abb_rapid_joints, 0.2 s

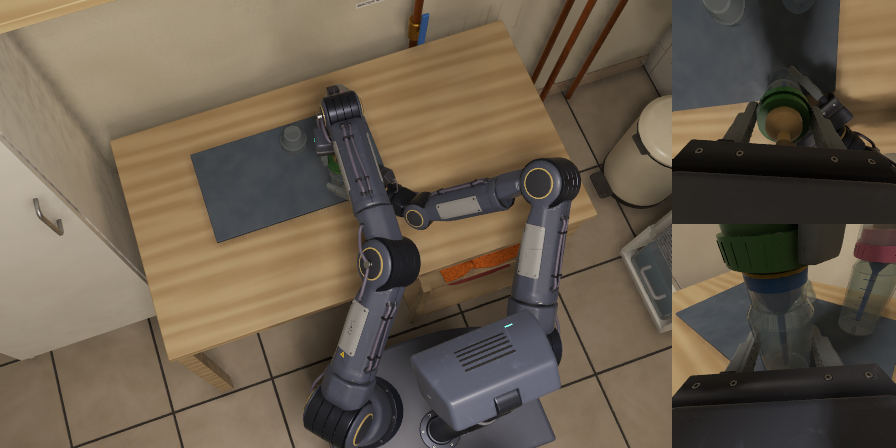R joints 12 53 27 111 -23 -36 149, 584 18 63, 74 62 -26, 65 -76 0, 59. L joints -48 67 -70 48 39 93 171, 581 13 164, 0 0 -100, -22 -98 0, 63. Torso joints 367. Base. Camera -54 226 1659, 31 -10 -95, -33 -95 -1
T_ROB_R: MoveAbsJ [12.0,53.0,27.2,110.8,-23.4,-36.0,148.8], vmax, fine, tool0;
T_ROB_R: g_MoveTo 58.7;
T_ROB_L: MoveAbsJ [-48.1,66.6,-69.6,47.9,39.2,92.7,170.6], vmax, fine, tool0;
T_ROB_L: g_MoveTo 62.7;
Set_torso [366.5];
Set_base [0.0,0.0,0.0];

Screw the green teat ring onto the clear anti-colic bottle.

T_ROB_R: g_MoveTo 48.7;
T_ROB_L: MoveAbsJ [-48.3,66.9,-69.4,48.7,39.3,91.8,170.4], vmax, fine, tool0;
T_ROB_L: g_MoveTo 52.9;
Set_base [0.0,-0.1,0.0];
